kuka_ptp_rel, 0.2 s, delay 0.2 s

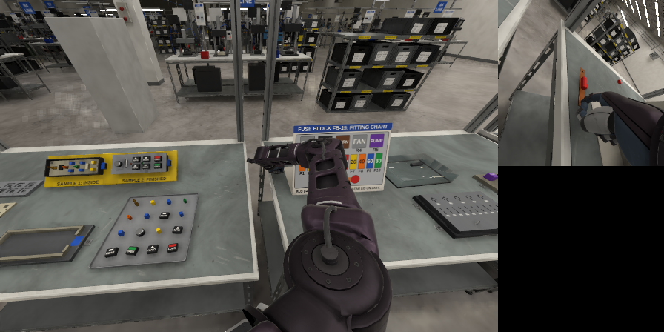R joints 69 73 -100 71 55 -69 96, 394 -580 12, -18 1 -98, 10 -99 -3, 0, tips 28 65 79, 24 95 101, 4 34 54, -8 32 49, -19 31 45. Torso joints 760. Base. Head -49 41. Camera 105 -66 589, 50 -56 -66, -75 -66 0

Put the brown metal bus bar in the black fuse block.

PTP_REL {A1 -0.25, A2 1.87, A3 0.25, A4 4.36, A5 -0.79, A6 -0.98, A7 4.07}
SET_index({index_x 0.7, index_y -1.3, index_z 0.1})
